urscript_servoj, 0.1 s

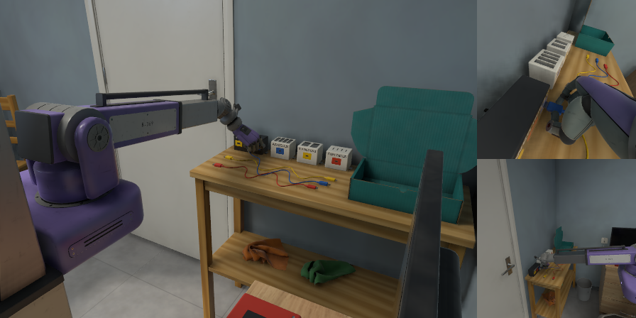R joints -7 81 225 -38 -69 117, 835 -6 28, 40 8 -91, -1 -100 -9, 0, tips 18 33 105, 19 60 104, 7 33 70, -8 29 64, -17 31 57. Torso joints 622. Base. Camera -327 -650 531, 79 49 -38, 52 -85 -1
servoj([-0.1288, 1.4180, 0.225, -0.6645, -1.2006, 2.0399])
rq_move(255)
set_thumb([0.018, 0.033, 0.105])
set_index([0.019, 0.060, 0.104])
set_middle([0.007, 0.033, 0.070])
set_ring([-0.008, 0.029, 0.064])
set_little([-0.017, 0.031, 0.057])
set_torso([0.622])
set_base([0.000, 0.000, 0.0000])

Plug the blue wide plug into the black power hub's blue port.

servoj([-0.1276, 1.4182, 0.228, -0.6583, -1.2030, 2.0465])
rq_move(254)
set_thumb([0.021, 0.055, 0.091])
set_index([0.024, 0.038, 0.087])
set_middle([0.007, 0.033, 0.072])
set_ring([-0.008, 0.029, 0.063])
set_little([-0.016, 0.031, 0.059])
set_base([0.000, 0.000, 0.0001])
